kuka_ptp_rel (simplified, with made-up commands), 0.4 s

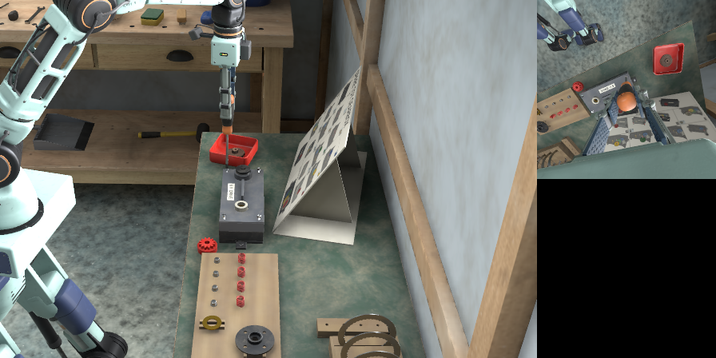R joints -25 31 33 79 -16 76 -126, 402 392 249, -1 -1 -100, -8 100 -1, 32. Torso joints 368. Base. Camera 799 -1054 1051, -16 81 -56, 98 22 3

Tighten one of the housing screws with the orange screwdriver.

PTP_REL {A1 -2.19, A2 0.30, A3 -2.92, A4 -0.11, A5 0.98, A6 -0.55, A7 12.48}
GRIP(22.6)
